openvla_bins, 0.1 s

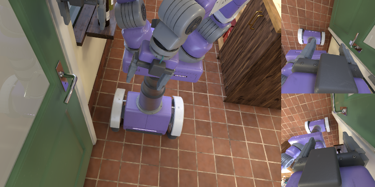R -164 -213 583, -10 54 83, -99 -14 -2, 94. L 12 -37 567, -31 54 78, -95 -23 -21, 81. Camera 1628, 9 -54 -83

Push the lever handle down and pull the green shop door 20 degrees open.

133 120 133 128 128 128 255 117 127 136 127 115 133 209
